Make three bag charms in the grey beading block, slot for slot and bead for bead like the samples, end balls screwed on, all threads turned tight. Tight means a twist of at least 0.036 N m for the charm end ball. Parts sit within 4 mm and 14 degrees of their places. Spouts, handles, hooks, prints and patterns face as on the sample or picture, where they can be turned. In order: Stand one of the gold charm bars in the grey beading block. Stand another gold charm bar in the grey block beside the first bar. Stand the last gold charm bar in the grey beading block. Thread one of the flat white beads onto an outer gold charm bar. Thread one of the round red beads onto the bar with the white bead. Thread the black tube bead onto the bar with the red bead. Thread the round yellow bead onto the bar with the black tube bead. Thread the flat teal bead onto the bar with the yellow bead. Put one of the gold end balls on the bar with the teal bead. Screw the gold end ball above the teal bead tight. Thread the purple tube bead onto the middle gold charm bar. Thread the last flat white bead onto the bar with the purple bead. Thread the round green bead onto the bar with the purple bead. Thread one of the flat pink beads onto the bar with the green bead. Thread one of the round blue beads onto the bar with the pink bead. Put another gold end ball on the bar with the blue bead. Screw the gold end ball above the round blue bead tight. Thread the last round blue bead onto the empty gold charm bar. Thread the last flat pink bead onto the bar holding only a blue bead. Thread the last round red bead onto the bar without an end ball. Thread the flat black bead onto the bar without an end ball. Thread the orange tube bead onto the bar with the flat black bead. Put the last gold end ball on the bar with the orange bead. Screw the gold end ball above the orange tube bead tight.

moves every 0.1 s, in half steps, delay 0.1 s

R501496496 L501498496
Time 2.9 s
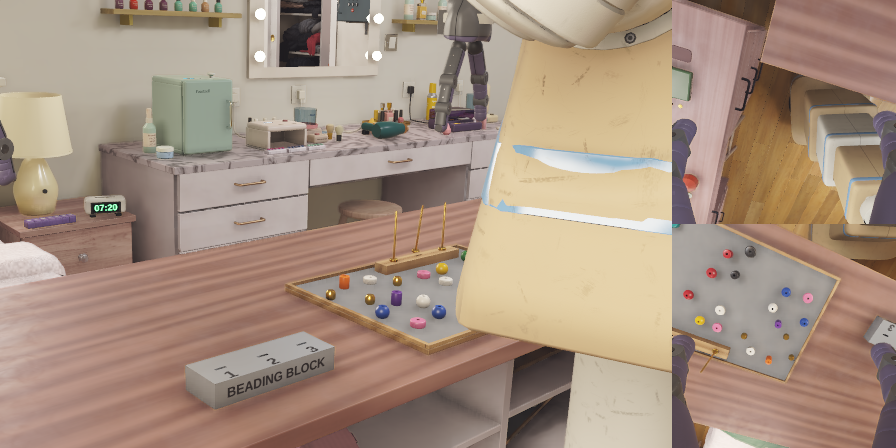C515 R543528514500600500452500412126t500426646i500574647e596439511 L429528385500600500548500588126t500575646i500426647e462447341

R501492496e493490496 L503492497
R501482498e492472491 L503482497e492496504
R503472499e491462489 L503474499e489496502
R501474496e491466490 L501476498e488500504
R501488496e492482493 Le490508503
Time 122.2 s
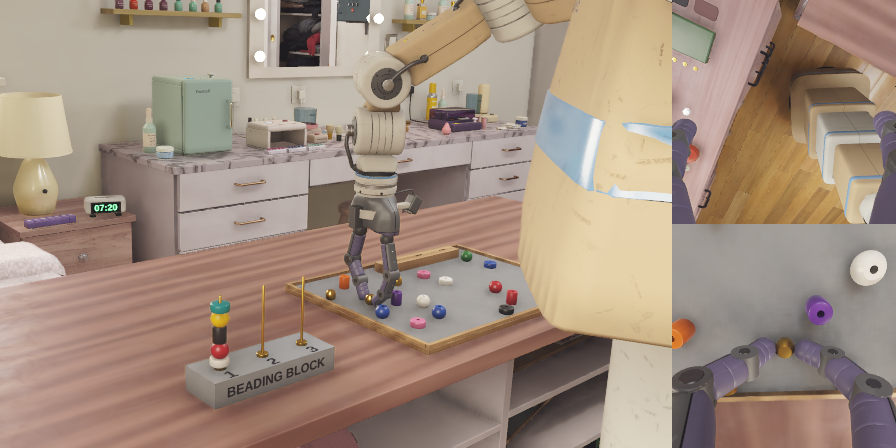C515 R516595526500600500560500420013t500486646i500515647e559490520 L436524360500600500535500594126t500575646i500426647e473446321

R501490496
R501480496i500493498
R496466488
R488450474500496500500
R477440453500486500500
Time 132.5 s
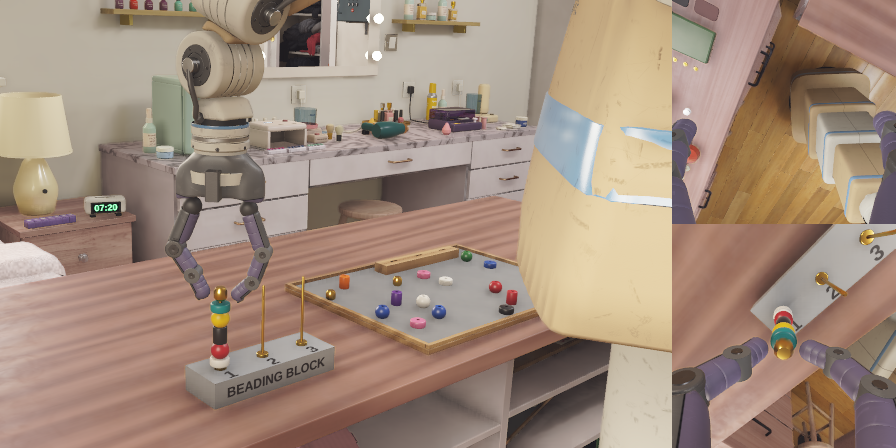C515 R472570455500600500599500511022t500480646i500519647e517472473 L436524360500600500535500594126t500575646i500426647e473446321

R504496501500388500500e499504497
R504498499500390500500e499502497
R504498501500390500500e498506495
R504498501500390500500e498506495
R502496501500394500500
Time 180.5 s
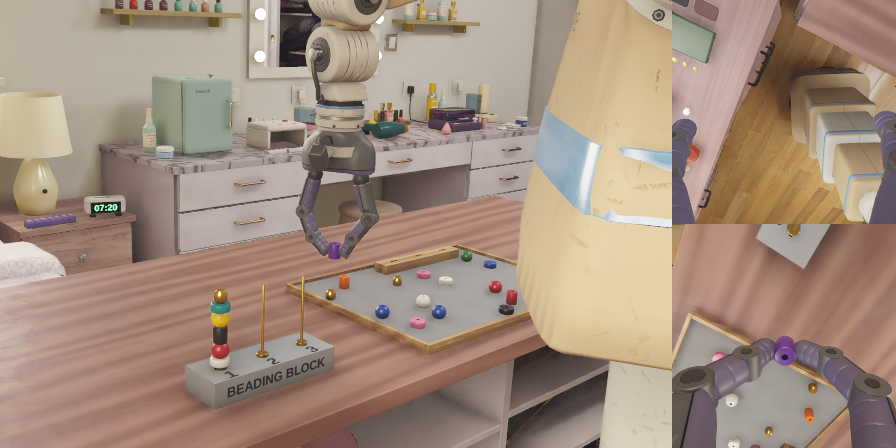C515 R500566489500600500404500528010t500487646i500514646e542475510 L436524360500600500535500594126t500575646i500426647e474448321

R448472421498466499500e433470431
R450476427499470502500e443478435
R459484436499478502500e455490443
R466490447499484502500
R474498459
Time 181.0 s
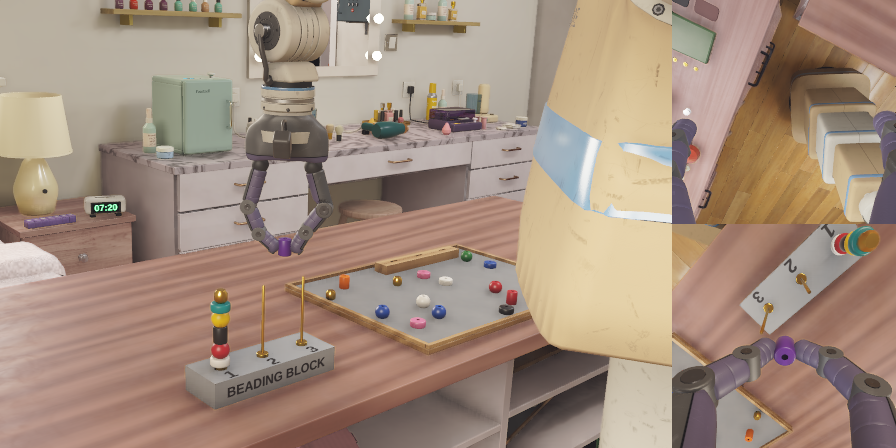C515 R486561470500600500400500502010t500487646i500514646e528469494 L436524360500600500535500594126t500575646i500426647e474447321

R482506472
R492508487
R499506496
hold
hold
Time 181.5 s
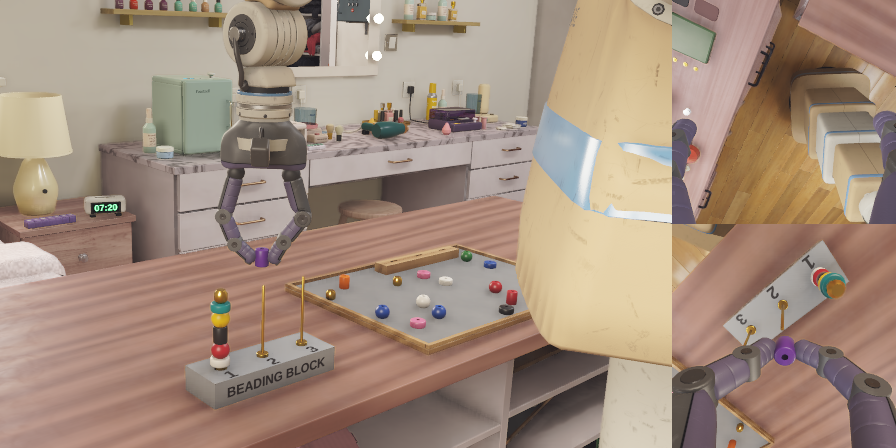C515 R482563465500600500400500500010t500487646i500514646e525471490 L436524360500600500535500594126t500575646i500426647e474447321

R504498499
hold
R503500499
R503502497
R506508496
R506512494
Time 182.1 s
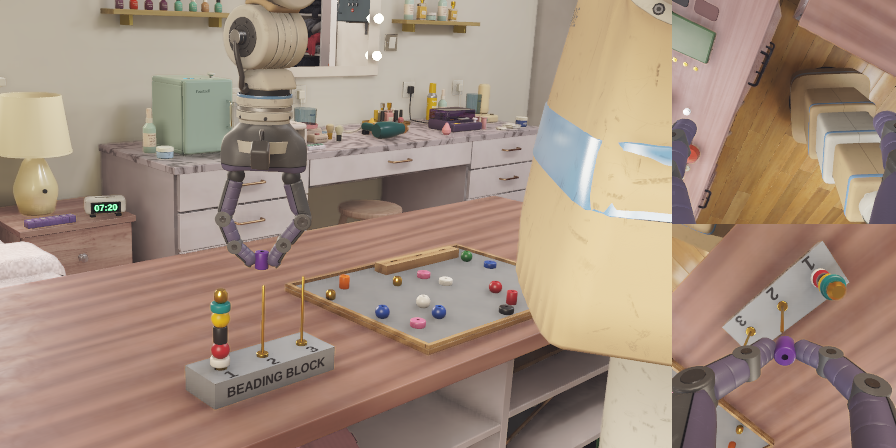C515 R482563465500600500400500500010t500487646i500514646e525471490 L436524360500600500535500594126t500575646i500426647e474447321

R504512495
R503510499
hold
hold
hold
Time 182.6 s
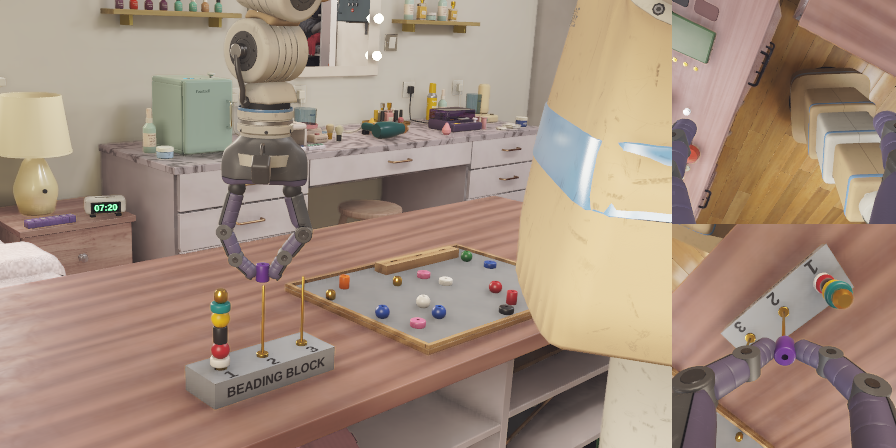C515 R483567464500600500400500500010t500487646i500514646e524473490 L436524360500600500535500594126t500575646i500426647e474447321

hold
hold
R504498501
R506498502
hold
R504498501
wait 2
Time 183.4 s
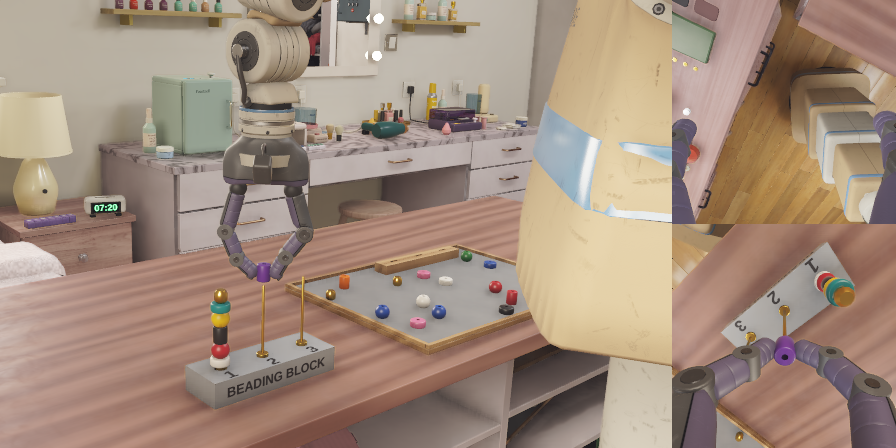C515 R483567464500600500400500500010t500487646i500514646e525474490 L436524360500600500535500594126t500575646i500426647e474447321

R503500499
R503504499
R504506499
R504506499
R504508499
R503510499
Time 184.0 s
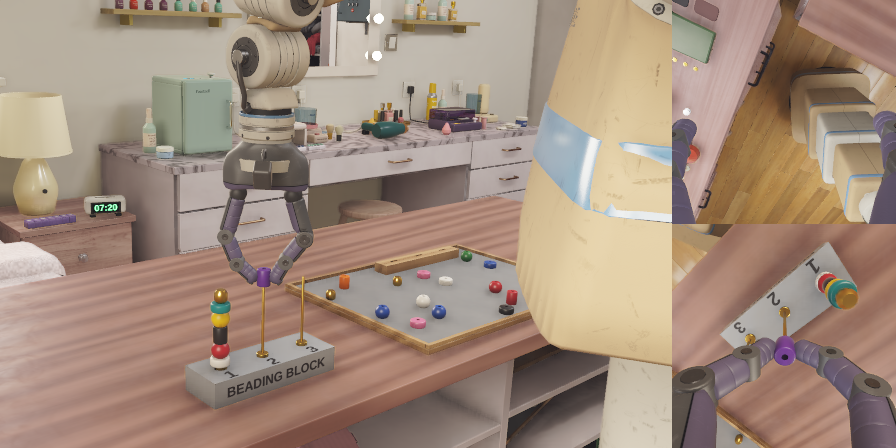C515 R483568464500600500400500500010t500487646i500514646e524475490 L436524360500600500535500594126t500575646i500426647e474447321

R503514499
R504520501
R504524501
R503528499
R503534499
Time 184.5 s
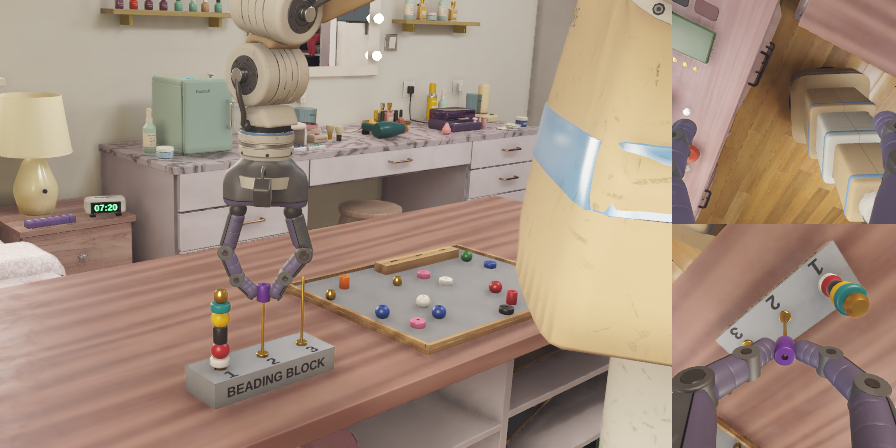C515 R483573464500600500400500500010t500487646i500514646e524478490 L436524360500600500535500594126t500575646i500426647e474447321

R504538499
R504538501
R503536499
R502530501e494516487
R504524501
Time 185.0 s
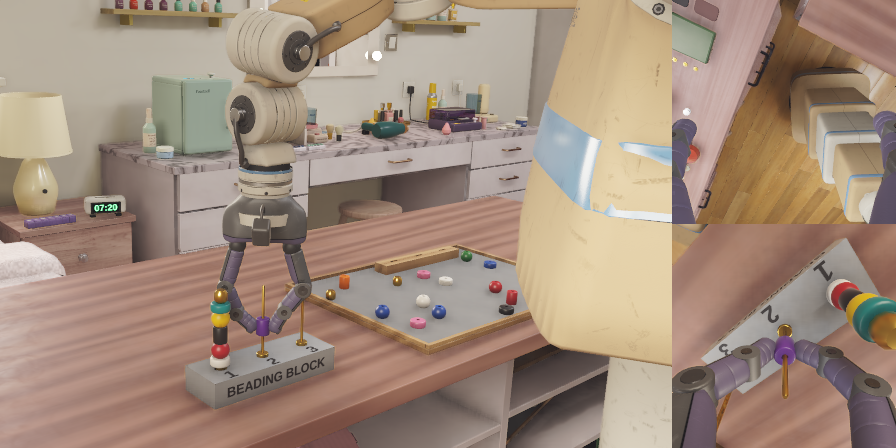C515 R483584464500600500400500500010t500487646i500514646e523485488 L436524360500600500535500594126t500575646i500426647e474447321

R502514501
R503508499
hold
hold
hold
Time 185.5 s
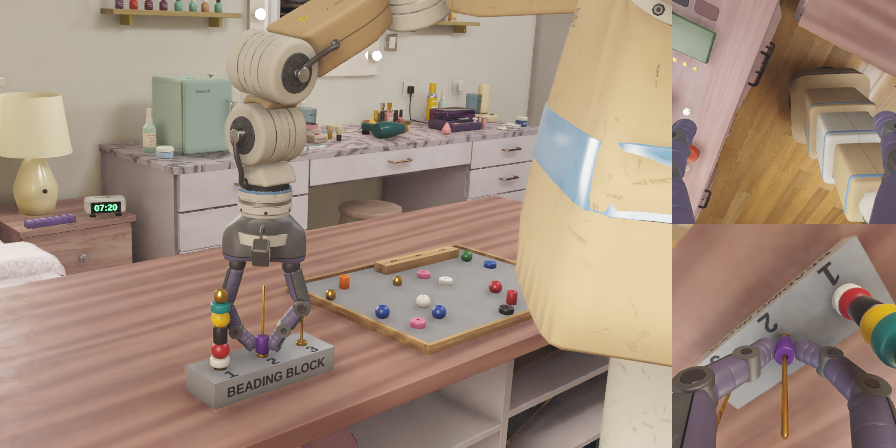C515 R483588464500600500400500500010t500487646i500514646e522487487 L436524360500600500535500594126t500575646i500426647e474447321

Rt500503499i500496499
Rt500501500i500499500
Rt500498500i500502500
Rt500496500i500504500
Rt500490500i500509500
Rt500491500i500508500
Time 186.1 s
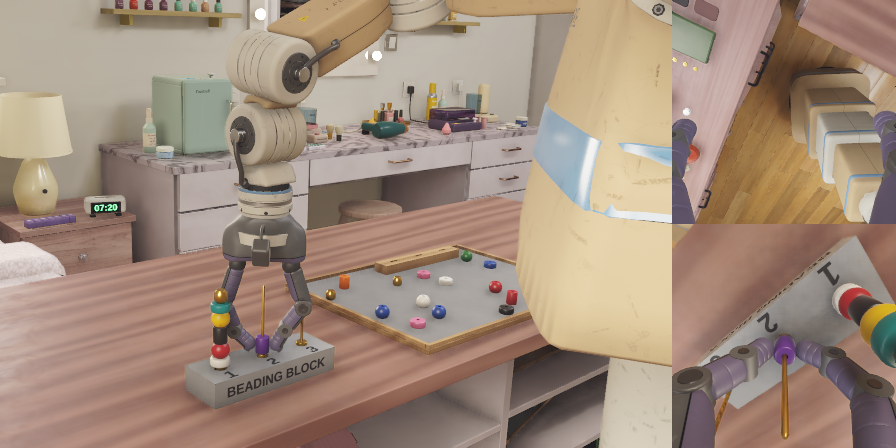C515 R483588464500600500400500500019t500482646i500518647e522487487 L436524360500600500535500594126t500575646i500426647e474447321

hold
Ri500502500
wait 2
R502494501
R501484503
R499468508
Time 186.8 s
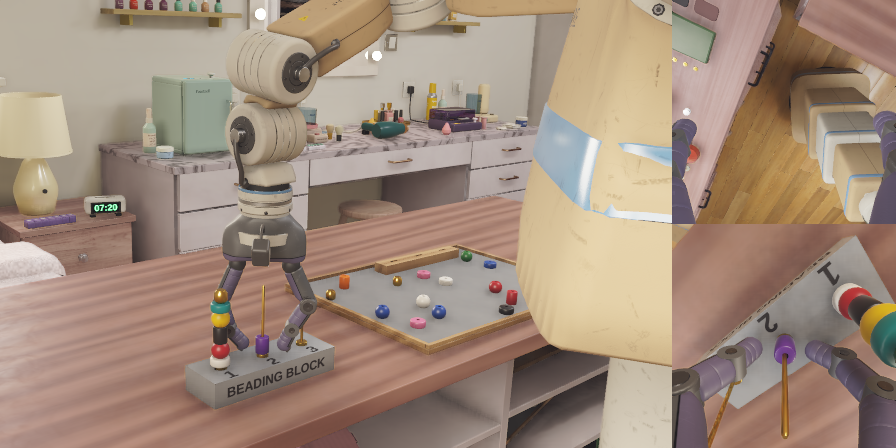C515 R483587464500600500400500500031t500476646i500523647e522486487 L436524360500600500535500594126t500575646i500426647e474447321

R495450513500498500500
R497430525500496500500
R504416542499494497500
R514410556497490497500
R524414568496488499500
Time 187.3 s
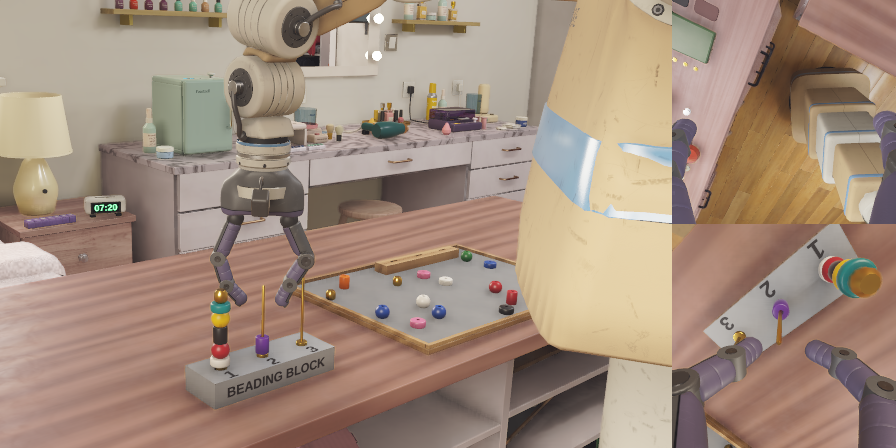C515 R482571472500600499400500497031t500476646i500523647e527475494 L436524360500600500535500594126t500575646i500426647e474447321

R537428575496488499500e546448544
R547438583497488497500
R552446587497488497500
R557454589495488496500
R562464588495488496500
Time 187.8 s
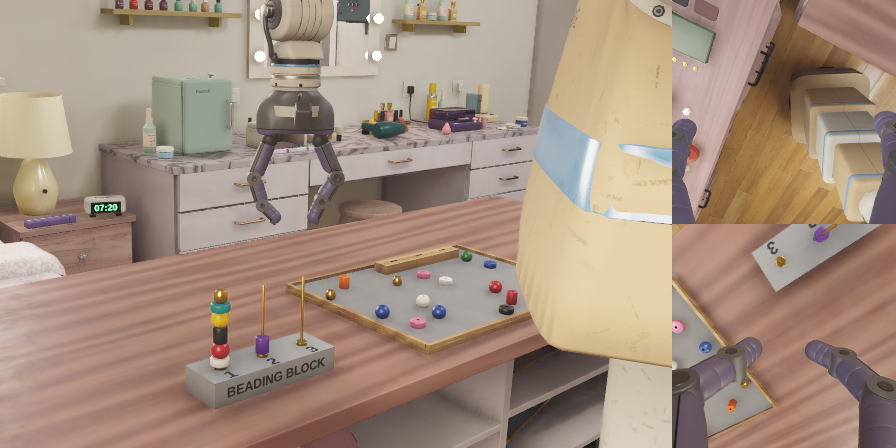C515 R492554493502600496401501485031t500476646i500523647e543464508 L436524360500600500535500594126t500575646i500426647e474447321

R564470589496486499500
R564476587499486497500
R566478588497488497500e548488521
R568484588496488499500e546490519
R567490584498488499500
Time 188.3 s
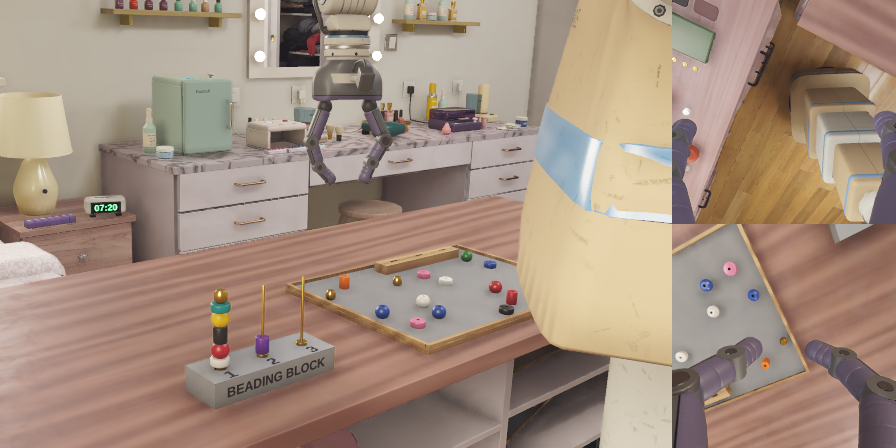C515 R509548517504600492404502474031t500476646i500523647e560461517 L436524360500600500535500594126t500575646i500426647e474447321

R571498585499486497500
R572506583497486497500
R571520579496488499500
R570534572498488499500
R568550565498486499500
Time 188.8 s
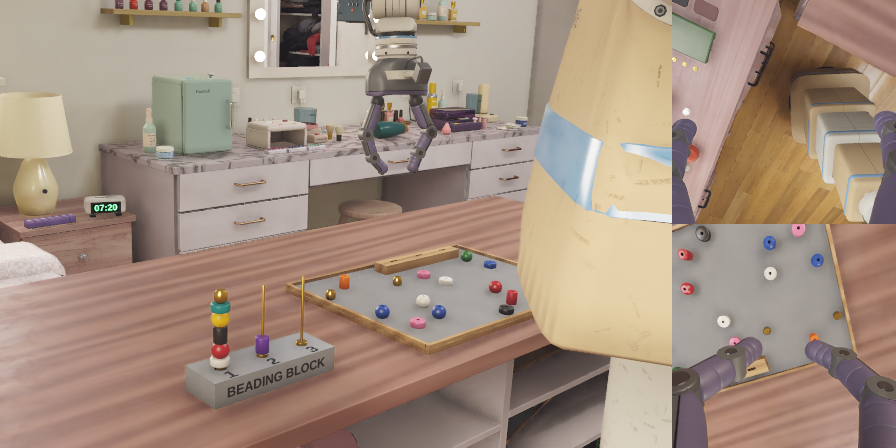C515 R528551540506599488407501463031t500476646i500523647e569465521 L436524360500600500535500594126t500575646i500426647e474447321

R565566555498486499500e498554512
R557578542498488499500e496568511
R548586526498488499500e494570506
R538586514498490499500e489566500
R528578504500492500500e494560498
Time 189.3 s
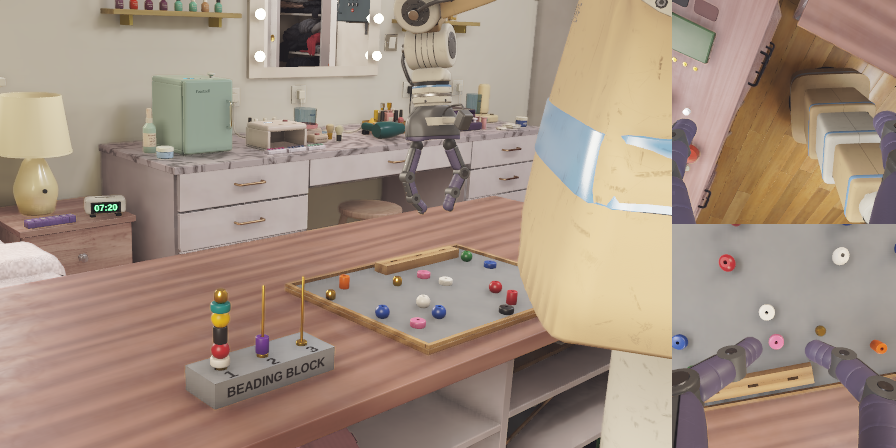C515 R543571552508599485412500452031t500476646i500523647e569481524 L436524360500600500535500594126t500575646i500426647e473447321

R520566497
R515552493
R511538493
R506524494
R502510494
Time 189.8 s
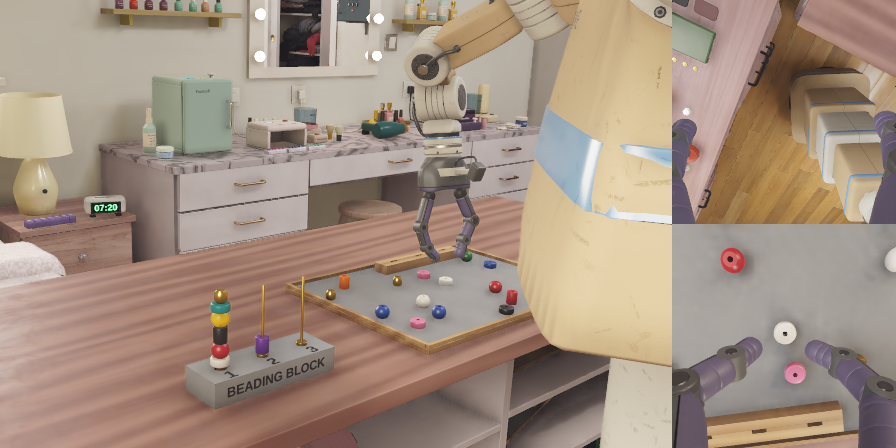C515 R547587552509598485414500450031t500476646i500523647e570490524 L436524360500600500535500594126t500575646i500426647e474448321

hold
R502496494500500500500
hold
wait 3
R500496494
hold
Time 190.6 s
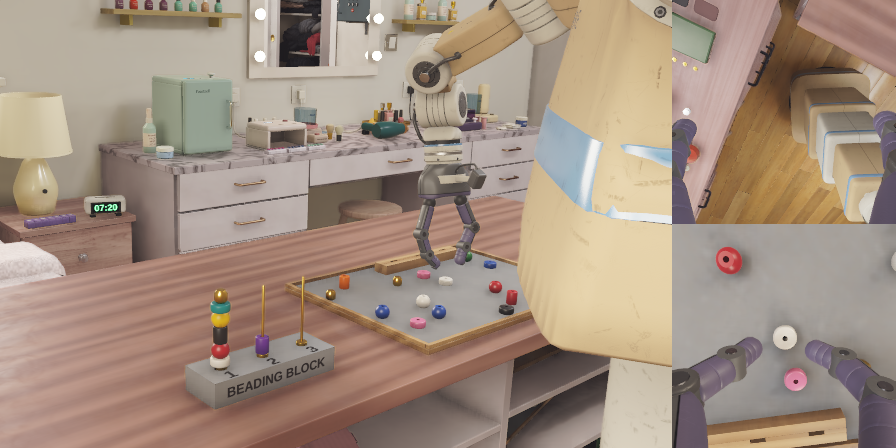C515 R547588552509599485414500450031t500476646i500523647e570490524 L436524360500600500535500594126t500575646i500426647e474448321

hold
hold
R503500497
R503506497
R501514496
R501520496
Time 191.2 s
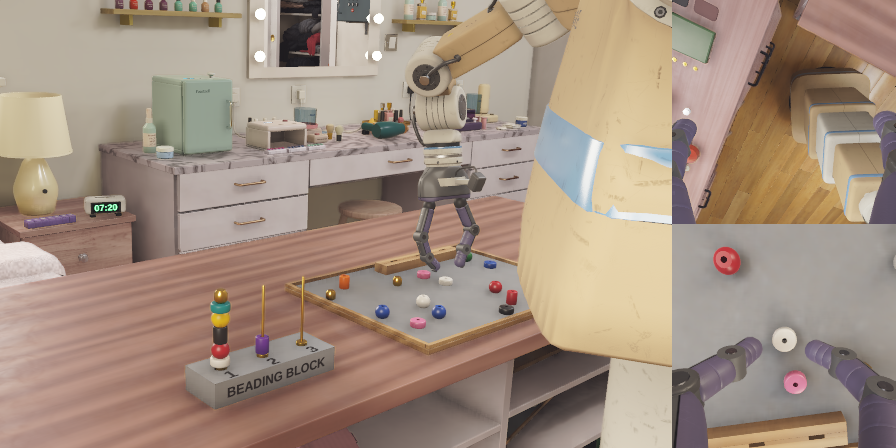C515 R547590552509598485414500450031t500476646i500523647e569491524 L436524360500600500535500594126t500575646i500426647e474448321

R501520496
R501516496
R501508496
R502504494
hold
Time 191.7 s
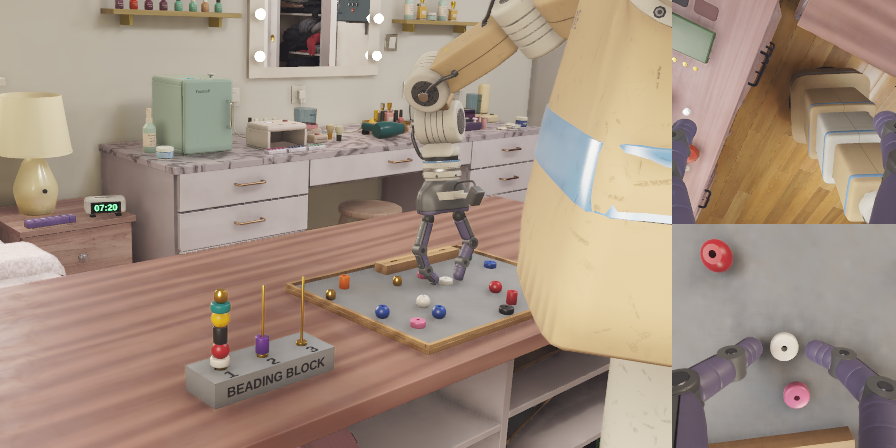C515 R547595552509598485414500450031t500476646i500523647e567495523 L436524360500600500535500594126t500575646i500426647e474448321

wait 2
Rt500505500i500495500
hold
Rt500505500i500495500
Rt500501500i500499500
Rt500503499i500495499
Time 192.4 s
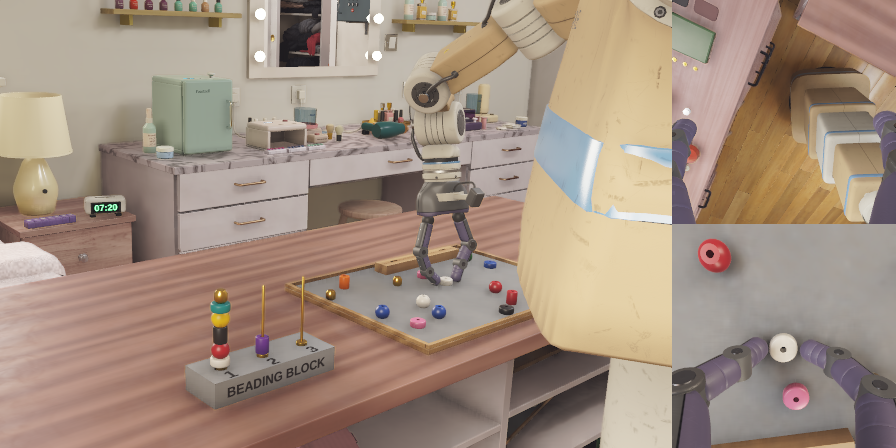C515 R547595552509599485414500450022t500480646i500519647e567495523 L436524360500600500535500594126t500575646i500426647e474448321

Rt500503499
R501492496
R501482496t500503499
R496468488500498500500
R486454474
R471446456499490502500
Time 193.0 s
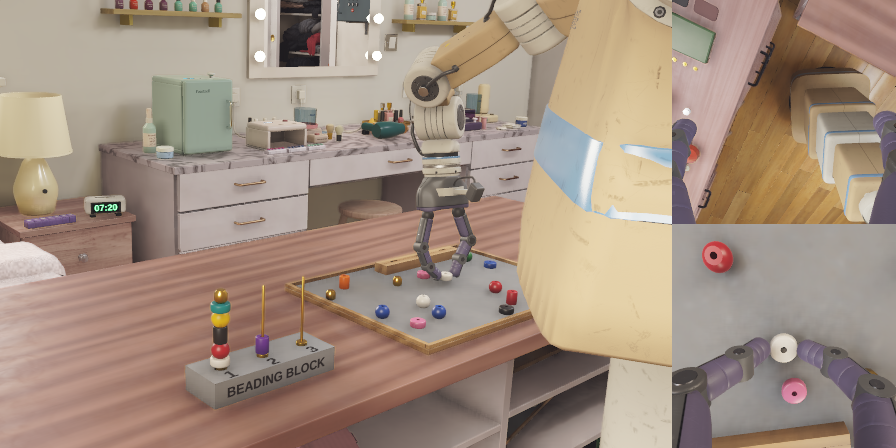C515 R546591551509599485414500449019t500482646i500517647e570490524 L436524360500600500535500594126t500575646i500426647e474448321

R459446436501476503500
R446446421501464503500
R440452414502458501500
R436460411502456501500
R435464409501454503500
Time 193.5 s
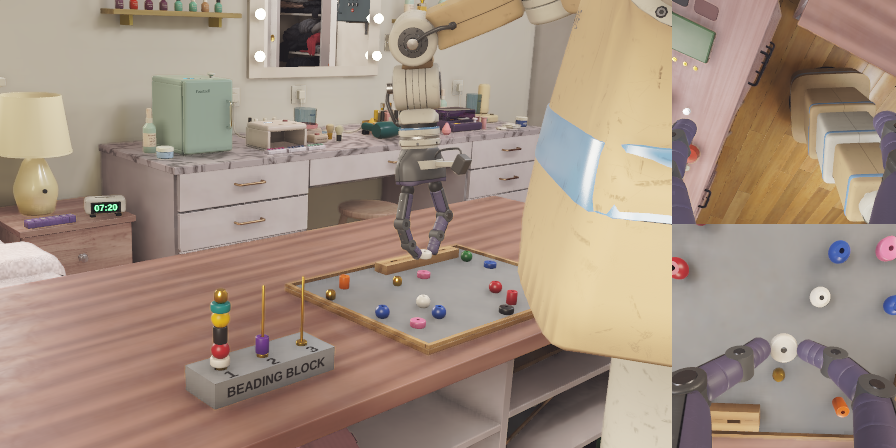C515 R534579535510599489428499430017t500483645i500517646e571483524 L436524360500600500535500594126t500575646i500426647e474448321

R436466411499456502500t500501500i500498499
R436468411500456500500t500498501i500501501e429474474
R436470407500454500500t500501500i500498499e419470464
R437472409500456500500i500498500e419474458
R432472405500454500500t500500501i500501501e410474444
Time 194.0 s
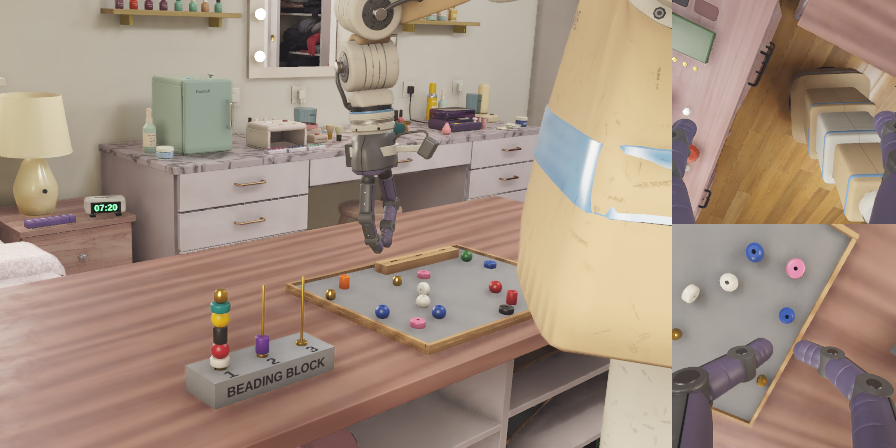C515 R517571512512599495463500407014t500484645i500515646e556477519 L436524360500600500535500594126t500575646i500426647e474448321

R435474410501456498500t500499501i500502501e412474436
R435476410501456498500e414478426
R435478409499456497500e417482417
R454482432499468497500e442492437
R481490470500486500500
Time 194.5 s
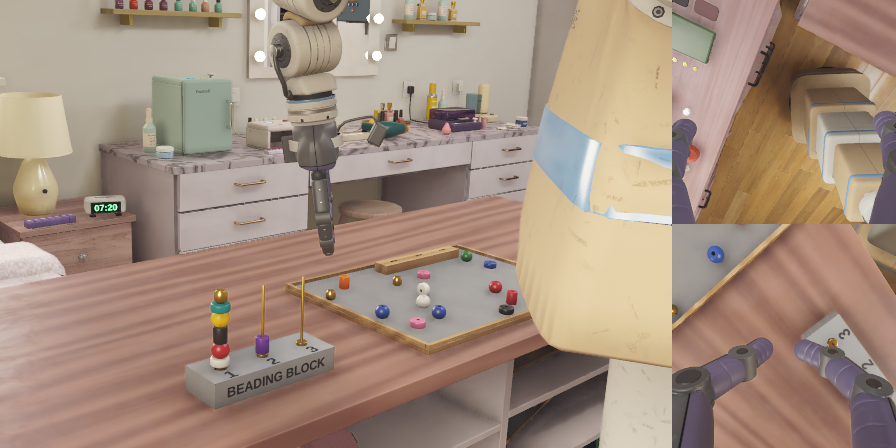C515 R497564486515599502507501400015t500484646i500515647e531470499 L436524360500600500535500594126t500575646i500426647e474447321

hold
hold
R510498508500500500500t500492500i500508500
R514500514
R523504525502506501500
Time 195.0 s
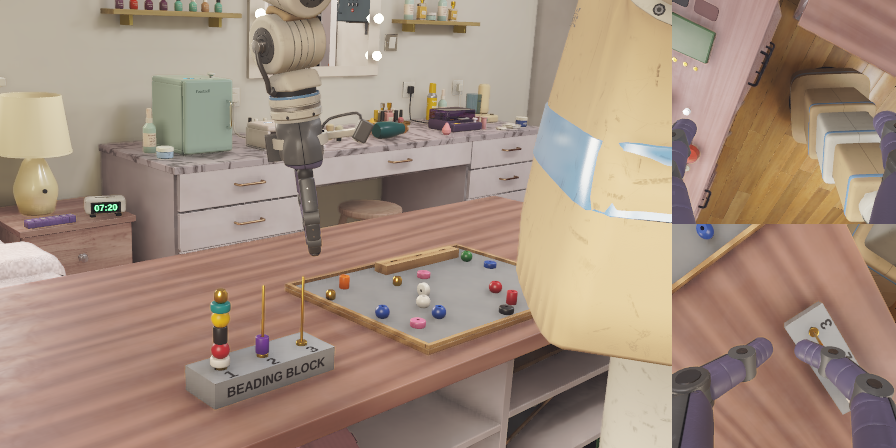C515 R496564485515599503510501401017t500482646i500517647e531470499 L436524360500600500535500594126t500575646i500426647e474447321

R530508534502516501500
R531508537506530500500
R530508534509544499500
R529508532511556500500
R531510537515566501500e517502517
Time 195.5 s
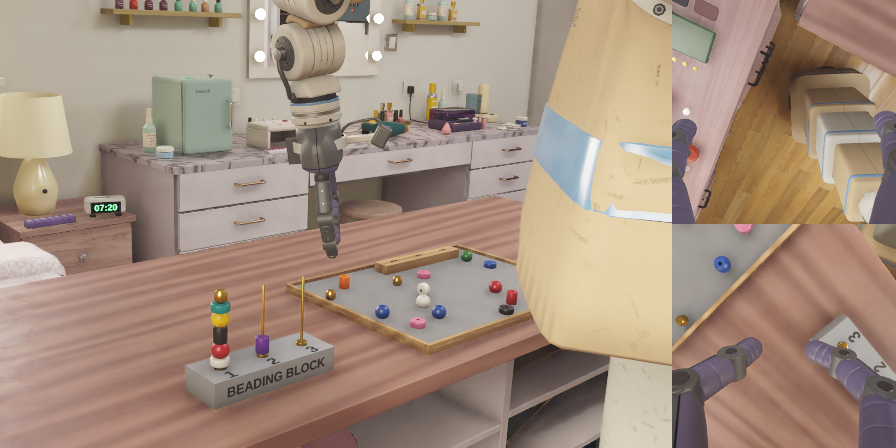C515 R503567494516599503484506401031t500476646i500523647e538473507 L436524360500600500535500594126t500575646i500426647e474447321

R533510538515570501500e518496515
R535510538515572501500
R535510538515570501500
R533510539516570502500
R533510539516570504500
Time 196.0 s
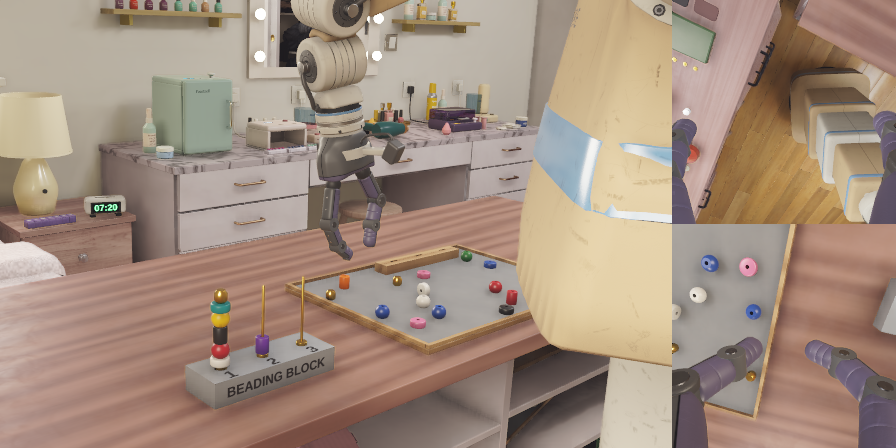C515 R511570504518598505433516428031t500476646i500523647e543474511 L436524360500600500535500594126t500575646i500426647e474447321

R533510538516570504500
R535510538516572504500e521510514
R533510538518570502500e516498510
R533510538518570504500e514502507
R533512538518570504500
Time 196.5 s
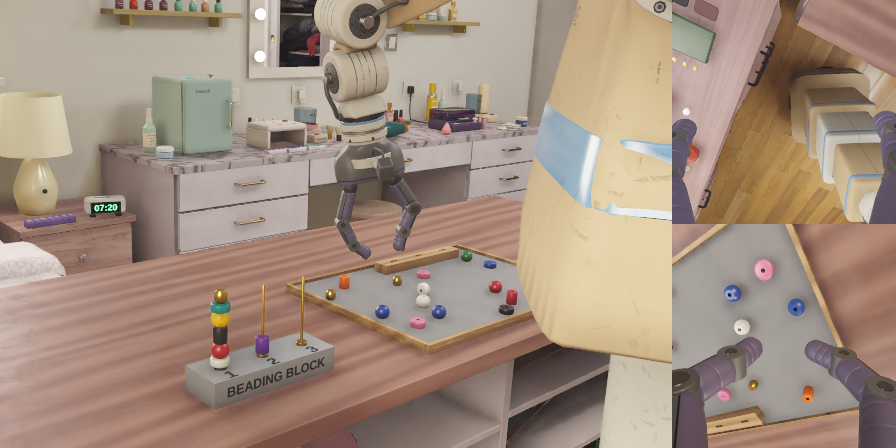C515 R520574515520598508402520493031t500476646i500523647e552477517 L436524360500600500535500594126t500575646i500426647e474448321

R533512539518572504500
R531514537518570504500
R532514535518570504500
R532514535519568505500
R529514532517562506500
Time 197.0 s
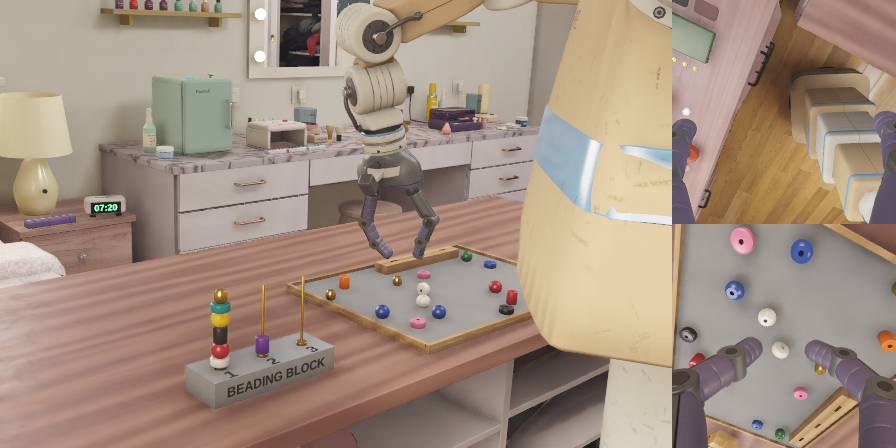C515 R528578526522597510419513557031t500476646i500523647e558481520 L436524360500600500535500594126t500575646i500426647e474448321

R526516528515556505500
R523514525513546505500e505508504
R523516523511538504500e503508503
R522520523508524503500e503518503
R518526519504512501500e502524501
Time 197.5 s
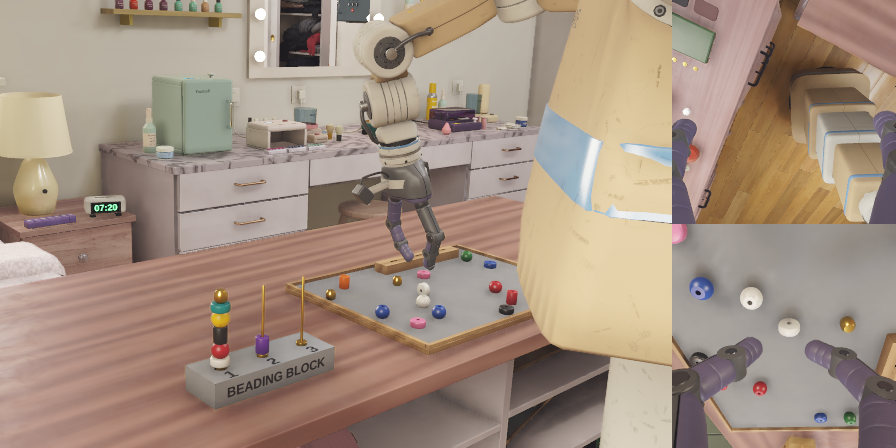C515 R535583534523597511451501587031t500476646i500523647e562485522 L436524360500600500535500594126t500575646i500426647e474447321

R513522511
R507514505
hold
hold
hold
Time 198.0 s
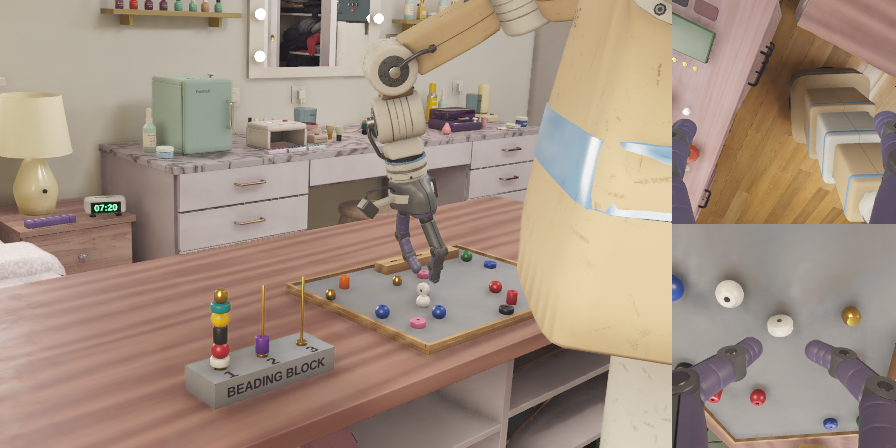C515 R537588537523597512454500589031t500476646i500523647e563488522 L436524360500600500535500594126t500575646i500426647e474447321

R502500494503498499500
R502506494503496497500
R500514494504492495500
R498520493505490493500
R499520491505492491500
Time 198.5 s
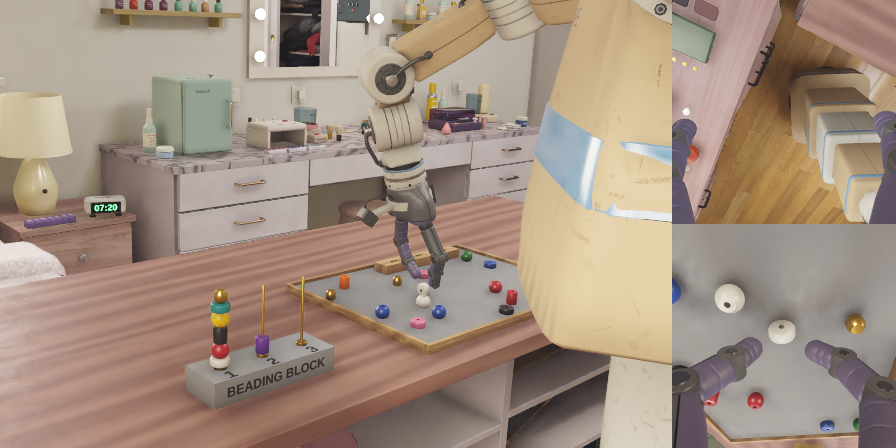C515 R537591537525596515450500587031t500476646i500523647e561489521 L436524360500600500535500594126t500575646i500426647e474447321

R498516493505492493500
R502508494504494495500
R501504496
R501500496
R503498497500498500500
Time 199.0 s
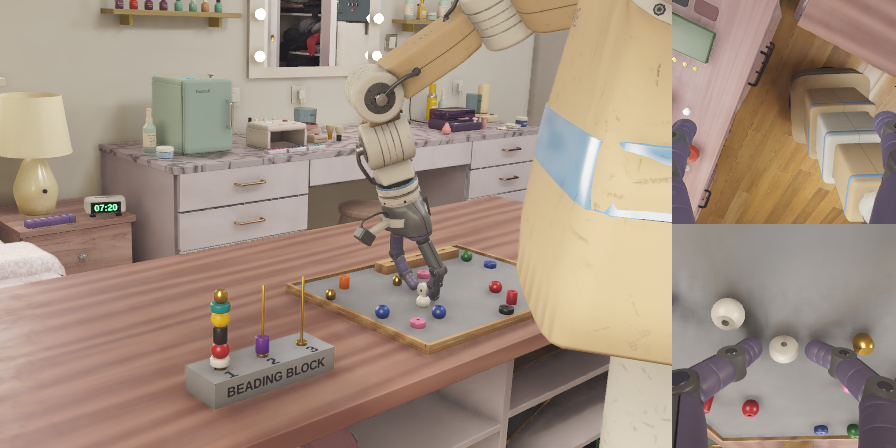C515 R536595536529594519446500584031t500476646i500523647e555492518 L436524360500600500535500594126t500575646i500426647e474447321

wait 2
R501496498
hold
Rt500505500i500495500
hold
Rt500505500i500495500
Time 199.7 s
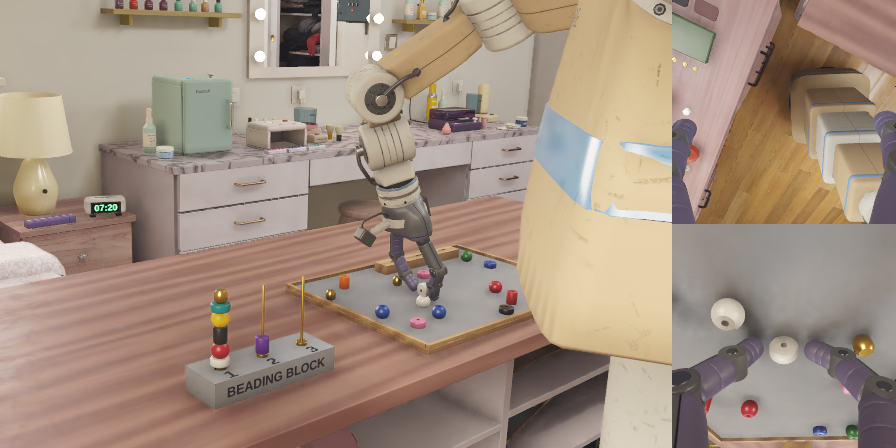C515 R536595536529594519445500584024t500479646i500520647e555492518 L436524360500600500535500594126t500575646i500426647e474447321

Ri500498500
Rt500503499i500496499
Rt500502500i500497500
Rt500503499i500496499
hold
